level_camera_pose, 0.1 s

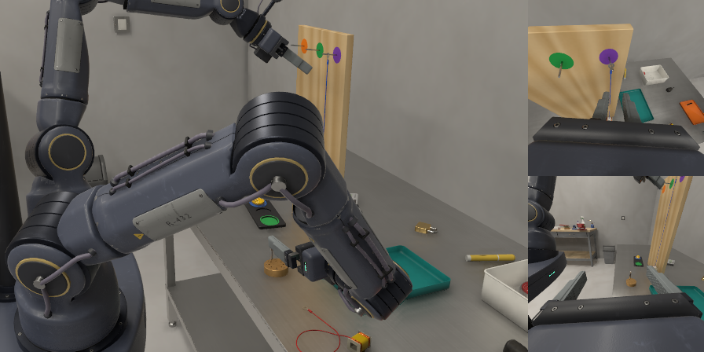R 78 435 889, -42 7 91, 90 -10 42, 110. L 96 206 1294, 80 59 9, 12 0 -99, 24. Camera 1433, 1 35 94, 100 -1 0
R519609472458507591590490542110 L524552573580559509512500401024

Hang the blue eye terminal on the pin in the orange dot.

L527551574
